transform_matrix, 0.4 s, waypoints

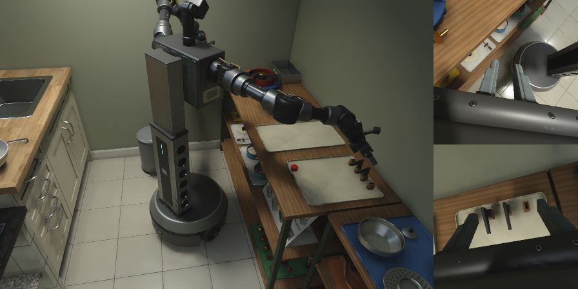R 343 -906 181, 54 -38 -76, -58 -82 0, 95. L 448 248 196, -2 -64 -77, -100 3 -1, 24. Base. Camera -912 -1182 1061, 56 56 -62, 72 -69 2
right matrix: 0.616 -0.578 0.535 0.343 -0.437 -0.816 -0.379 -0.906 0.656 -0.001 -0.755 0.181; gripper: 0.095
left matrix: -0.031 -0.999 -0.017 0.448 -0.765 0.034 -0.643 0.248 0.643 -0.007 -0.766 0.196; gripper: 0.024
base: 0.000 0.000 0.000

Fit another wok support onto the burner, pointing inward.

right matrix: 0.622 -0.571 0.536 0.382 -0.426 -0.821 -0.380 -0.921 0.657 0.008 -0.754 0.073; gripper: 0.030
left matrix: -0.030 -0.999 -0.018 0.449 -0.766 0.035 -0.642 0.248 0.643 -0.006 -0.766 0.196
